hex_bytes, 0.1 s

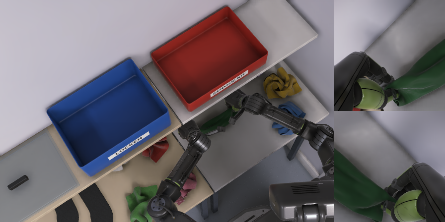R 100 1887 755, 2 100 -1, -65 2 76, 0, tips 16 41 124, 23 55 127, 2 47 125, -13 47 122, -28 49 109. L -71 1883 642, -1 100 -1, 43 0 -90, 0, tips 17 -41 125, 21 -55 127, 4 -52 126, -13 -47 121, -28 -49 110. Base. Camera 1932, -9 92 37, 100 10 0

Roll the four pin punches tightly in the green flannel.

7F18658047EC7F87FFFFF8008008008008008008008008008008008008008008007F87A17F981D7FD801FFF800800800800800800800800800800800800800800800800800800
